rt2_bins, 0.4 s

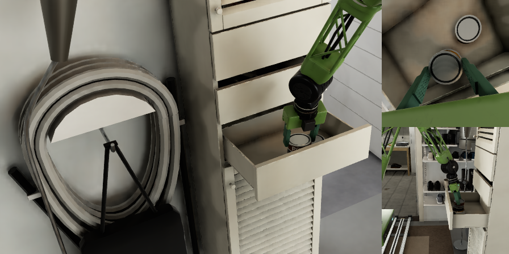R 662 36 87, 29 -7 -95, -25 -97 0, 71. Camera -293 726 869, 80 -30 -52, -40 -91 -11

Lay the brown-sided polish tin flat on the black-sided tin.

0 128 128 123 128 128 128 105
